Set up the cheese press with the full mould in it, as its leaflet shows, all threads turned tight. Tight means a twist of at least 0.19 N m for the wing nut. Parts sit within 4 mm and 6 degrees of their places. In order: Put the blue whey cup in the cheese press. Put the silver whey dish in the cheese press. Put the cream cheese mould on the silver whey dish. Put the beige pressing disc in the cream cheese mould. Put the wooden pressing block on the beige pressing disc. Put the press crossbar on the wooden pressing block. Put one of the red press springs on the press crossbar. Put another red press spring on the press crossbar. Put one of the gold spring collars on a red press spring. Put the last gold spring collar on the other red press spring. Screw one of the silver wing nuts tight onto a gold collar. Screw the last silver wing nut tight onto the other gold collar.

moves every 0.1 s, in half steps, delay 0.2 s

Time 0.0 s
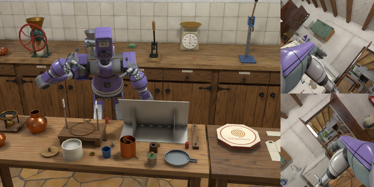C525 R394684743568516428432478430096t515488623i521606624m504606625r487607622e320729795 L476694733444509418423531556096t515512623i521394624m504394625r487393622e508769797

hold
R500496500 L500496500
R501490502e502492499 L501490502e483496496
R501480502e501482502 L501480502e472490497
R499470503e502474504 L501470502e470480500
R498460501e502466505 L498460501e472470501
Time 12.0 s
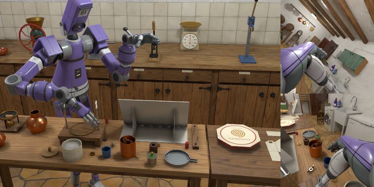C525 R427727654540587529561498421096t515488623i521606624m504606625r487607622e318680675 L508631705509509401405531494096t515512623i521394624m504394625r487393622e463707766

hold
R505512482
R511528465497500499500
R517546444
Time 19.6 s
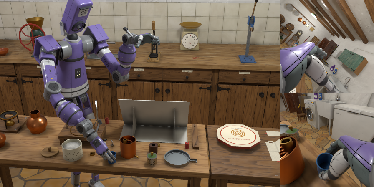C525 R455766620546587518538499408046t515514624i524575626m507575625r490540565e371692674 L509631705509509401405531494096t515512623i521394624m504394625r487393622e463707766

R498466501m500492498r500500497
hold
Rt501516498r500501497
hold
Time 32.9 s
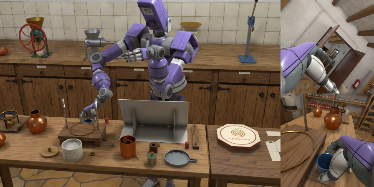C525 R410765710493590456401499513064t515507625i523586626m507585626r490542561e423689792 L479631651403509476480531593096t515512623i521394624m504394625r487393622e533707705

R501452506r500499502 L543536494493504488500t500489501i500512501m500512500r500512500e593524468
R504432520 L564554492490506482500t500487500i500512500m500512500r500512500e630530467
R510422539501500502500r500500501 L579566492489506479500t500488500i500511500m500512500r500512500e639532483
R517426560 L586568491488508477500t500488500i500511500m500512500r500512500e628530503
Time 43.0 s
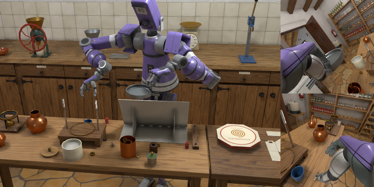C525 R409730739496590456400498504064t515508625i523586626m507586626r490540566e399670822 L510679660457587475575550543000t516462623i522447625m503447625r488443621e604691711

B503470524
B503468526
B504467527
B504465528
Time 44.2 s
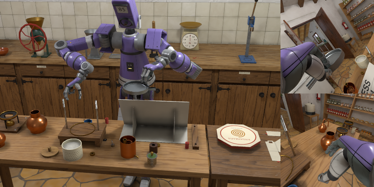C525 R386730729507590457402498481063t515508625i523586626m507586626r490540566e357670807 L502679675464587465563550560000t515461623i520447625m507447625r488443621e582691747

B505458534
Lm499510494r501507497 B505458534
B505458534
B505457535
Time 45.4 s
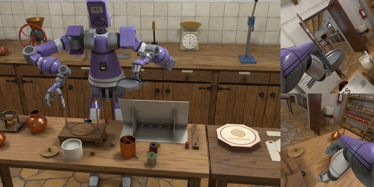C525 R361730709519590460412498453063t515508625i523586626m507586626r490540566e310670775 L488679692476587456543550575000t513461622i521447625m504447625r488442622e543691783

Lt500472486m501511493 B505462532
B504462531
B504463530
B504464529
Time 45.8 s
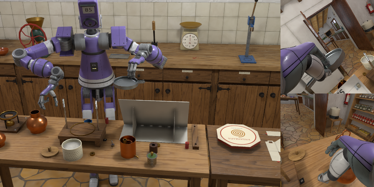C525 R354730701523590462417498445063t515508625i523586626m507586626r490540566e298670762 L483679696480587454535550579000t513461622i521447625m504447625r488442622e529691792

B504465528
Lt501472486 B504467527
B504467527
B503470525
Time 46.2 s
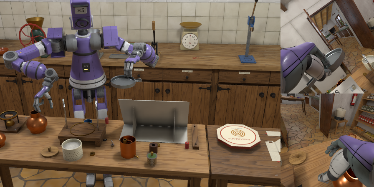C525 R349730694526590464421498438063t515508625i523586626m507586626r490540566e288670750 L477679699484587453528550582000t514461622i521447625m505447625r488442622e515691799

B503471524
B503473522
B503474520
B503476519
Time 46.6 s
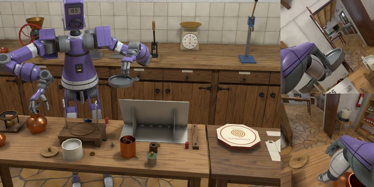C525 R345730687528590466426498432063t515508625i523586626m507586626r490540566e280670738 L473679702487587452522550584000t514461622i521447625m505447625r488442622e503691804

B502477518
Lt502472486i499520490m500510494r500506497 B502480517
B502482515
B502484514
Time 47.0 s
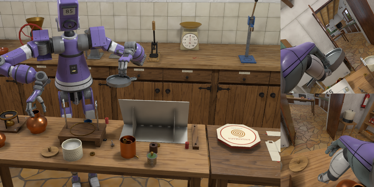C525 R342730681530590468430498428063t515508625i523586626m507586626r490540566e274670729 L469679704490587451518550585000t514461622i521447625m505447625r488442622e493691808

B501485512
B501487510
B501490508
B501492506
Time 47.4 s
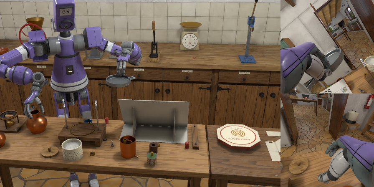C525 R341730678531590469433498426063t515508625i523586626m507586626r490540566e271670722 L466680705492587451514550585000t514461622i519447625m505447625r487444621e486691810

B501494505
B500496503
hold
hold
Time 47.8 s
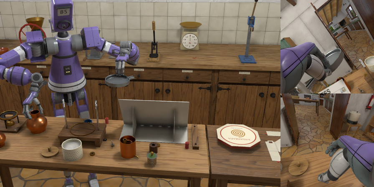C525 R340730676532590470435498424063t515508625i523586626m507586626r490540566e269670719 L465680705493587450512550586000t514461622i519447625m505447625r487444621e483691810

hold
hold
hold
hold
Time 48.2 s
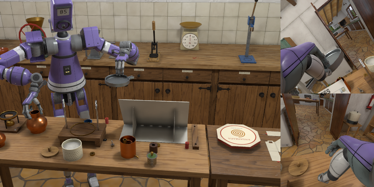C525 R340730676532590470435498424063t515508625i523586626m507586626r490540566e269670719 L465679706493587450512550586000t514461622i519447625m505447625r487444621e482691811

hold
hold
L482500493500496500500t503472486r501504499
L460502483500492500500
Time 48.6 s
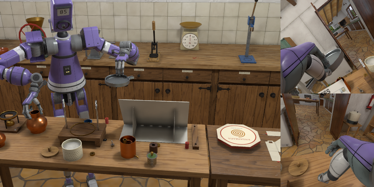C525 R339730676532590470435498424063t515508625i523586626m507586626r490540566e269670719 L464680705493587450512550586000t514461622i519447625m505447625r487444621e482691811

L431504471499486498500
L414506463497482499500
L404508459497480499500
L396510456497480499500
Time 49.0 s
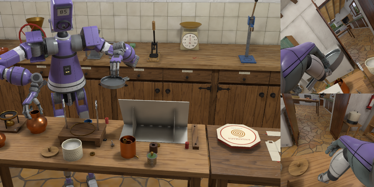C525 R339730676532590470435498424064t515508625i523586626m507586626r490540566e269670719 L453681700498587450505550587000t515461622i519447625m505447625r488444621e480695801

L398512457497478497500
L397516458497478497500
L395522460499478498500
L401530463499480498500
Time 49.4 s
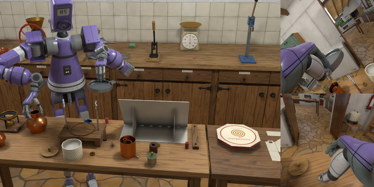C525 R339730675532590470435498424064t515508625i523586626m507586626r490540566e269670719 L434683692506586450493551586000t515461622i519447625m505447625r488444621e472701783

L405540467499480498500
L408550475497478497500
L413566486497478497500
L428578499499478498500i500521489r500505498e431536491
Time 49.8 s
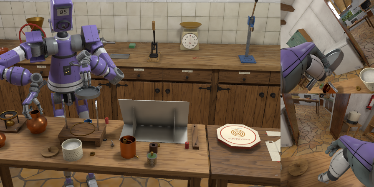C525 R339730675532590470435498424064t515508625i523586626m507586626r490540566e269670719 L414690685514586451481551584000t515461622i519447625m505447625r488444621e454707765

L442590512499478498500e446538511
L458596523497478499500e457542525
L468602531499480498500e463544536
L475602533499480498500e467540539
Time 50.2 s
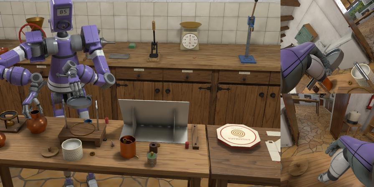C525 R339730675532590470435498424064t515508625i523586626m507586626r490540566e269670719 L400707685523586453469552580000t515461622i520447625m505447625r487444621e439714762

L482604528498480496500e467536539
L485606522498478496500e466532537
L489606514499480498500e465526530
L492598508500484500500e469518524
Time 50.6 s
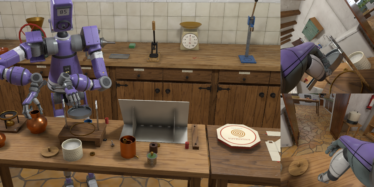C525 R339730676532590470435498424063t515508625i523586626m507586626r490540566e269670719 L395729692531585457458553574000t515461622i520447625m505447625r487444621e432723769

L498578505500490500500e482514519
L499556503e490508513
L500528500
hold
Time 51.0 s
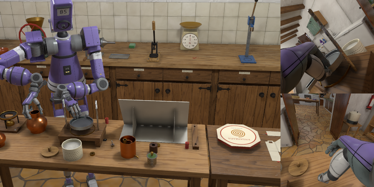C525 R339730675532590470435498424063t515508625i523586626m507586626r490540566e269670719 L394748693535585460451553569000t515461622i520447625m505447625r487444621e426727775

hold
hold
L502502499503500501500
L504508498503498503500
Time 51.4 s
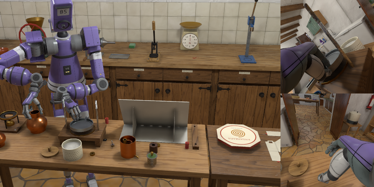C525 R339730675532590470435498424063t515508625i523586626m507586626r490540566e269670719 L394750693535585460451553569000t515461622i520447625m505447625r487444621e426728776

L502510499
L500510500
L500510500
L500510500
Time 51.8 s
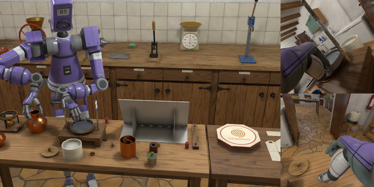C525 R339730675532590470435498424063t515508625i523586626m507586626r490540566e269670719 L395752693534586462449551570000t515461622i520447625m505447625r487444621e425728776

L500508500
L500508500
L500506500
hold
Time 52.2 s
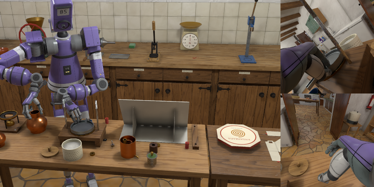C525 R339730676532590470435498424063t515508625i523586626m507586626r490540566e269670719 L395754693534586462450551570000t515461622i520447625m505447625r487444621e425728777

hold
L500494500500498504500
L497488499500496509500
hold
L499498498
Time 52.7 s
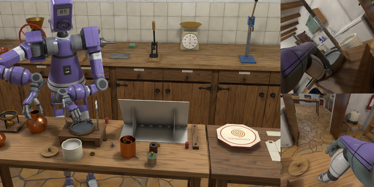C525 R339730676532590470435498424063t515508625i523586626m507586626r490540566e269670719 L395754693534586462449550570000t515461622i520447625m505447625r487444621e425728777

L501502497500500500500
hold
L502498499
L503498501
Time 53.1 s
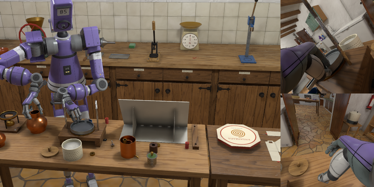C525 R339730676532590470435498424063t515508625i523586626m507586626r490540566e269670719 L394753693531587463446549569000t515461622i520447625m505447625r487444621e424728777

hold
L500500504
L498500505
L497500503
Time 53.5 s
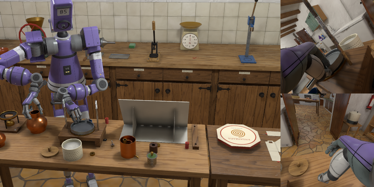C525 R339730675532590470435498424063t515508625i523586626m507586626r490540566e269670719 L395753693531588463446548569000t515461622i520447625m505447625r487444621e425728777

L496498500
L495498498
L497498497
L500498496
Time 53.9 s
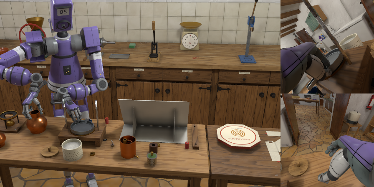C525 R339730676532590470435498424063t515508625i523586626m507586626r490540566e269670719 L394753693531588463446548569000t515461622i520447625m505447625r487444621e424728777

hold
L504500498
L503504501
L502506504
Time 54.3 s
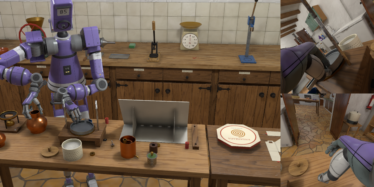C525 R339730675532590470435498424063t515508625i523586626m507586626r490540566e269670719 L394753693531587463446548569000t515461622i520447625m505447625r487444621e424728776

L499504503
hold
hold
L500504500500500500500t501485495i500511496m500505498r500503499
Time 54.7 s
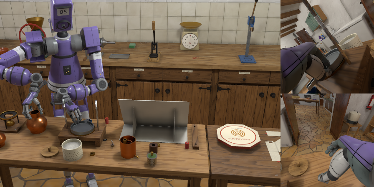C525 R339730676532590470435498424063t515508625i523586626m507586626r490540566e269670719 L394754693531587463446549569000t515461622i520447625m505447625r487444621e424728777

L500506500t500501500i500501500m500501500r500501500
Li500499500m500499500r500499500
Lt500502500i499499499m500499499r500498500
Lt500503500i500499499m500498499r500498499
Lt500505500i500499499m500498499r500498500
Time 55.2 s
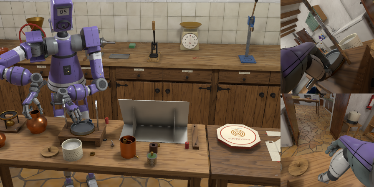C525 R339730676532590470435498424063t515508625i523586626m507586626r490540566e269670719 L394754693531587463446549569001t515461622i520444626m505445626r487442622e424728777

Lt500510502i500494500m500493500r500495500
Lt500512503i500494499
R504498498499498503500 L500492500t500514504i501495500m499495500
R508496494498490505500 L499472503t500516504i501499500m499498500r500499500e507496491
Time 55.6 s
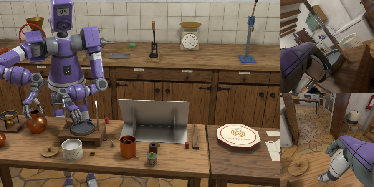C525 R339730676532590470435498424063t515508625i523586626m507586626r490540566e269670719 L394754693531587463446549569006t515462621i520440625m505440625r487438622e424729777

R516494491495482509500 L515456509t500516504e521494493
R522492486493476514500 L546448519t500502501e545494509
R530490485490470517500 L576452534t500494499e570494531
R532490484491468519500 L595464544t500492499e585490546
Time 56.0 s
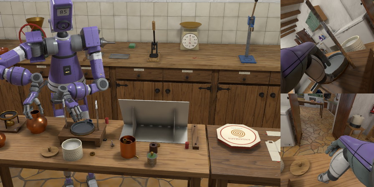C525 R341729674530591471442493419063t515508625i523586626m507586626r490540566e269670718 L396748694531587463447549569026t515478625i521437625m504437625r487436622e426728776

R532490484491466519500 L604474548t500494499e592484556
R531492482490466517500 L604480548e593478562
R531494482490466517500 L601482547500500500500e590470566
R534494483491466519500 L604482548e590460572
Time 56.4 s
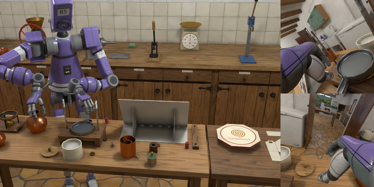C525 R348727671525593471464481409064t515508625i523586626m507586626r490540566e272669715 L416741703531587463446548569018t515470624i521437625m504437625r487436622e443726785

R534494483491466519500 L606482548e587448575
R534496483489466520500 L609482551e587438580
R535498485488466518500 L607482549e583424580
R535500485490466517500 L604484548
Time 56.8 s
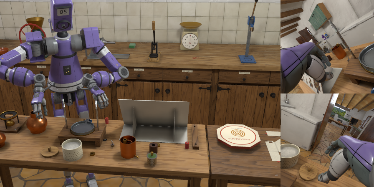C525 R355726667519594470490471405063t515508625i523586626m507586626r490540566e275668713 L438737713531587462447548569017t515469624i521437625m504437625r487436622e461718799

R535500485490466517500 L606480548
R534508487491466519500 L605484550
R534508487491466519500 L604484548
R533510486491466519500 L599484546
